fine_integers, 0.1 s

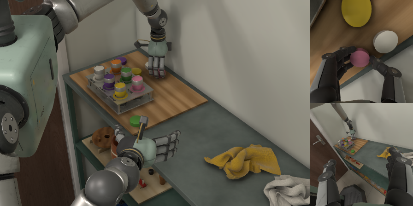R 386 -43 318, 15 94 -30, 97 -19 -13, 126, tips 0 -75 145, 23 74 147, 0 74 147, -23 74 147. L 373 732 29, 0 0 -100, 16 99 0, 43, tips 0 27 144, 23 -21 145, 0 -33 147, -23 -26 146. Base. Camera 481 -1030 1122, -6 81 -58, 100 6 -2
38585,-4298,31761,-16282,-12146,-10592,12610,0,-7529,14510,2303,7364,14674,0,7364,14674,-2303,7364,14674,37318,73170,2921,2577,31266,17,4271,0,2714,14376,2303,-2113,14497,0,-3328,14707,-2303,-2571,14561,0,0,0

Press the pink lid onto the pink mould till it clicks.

38581,-4299,31765,-16267,-12139,-10605,12610,0,-7528,14510,2303,7361,14675,0,7361,14675,-2303,7360,14675,37109,72792,4763,2168,31307,-2,2776,0,793,13769,2303,-1673,14402,0,-1128,14206,-2303,-1655,14354,6,-15,3
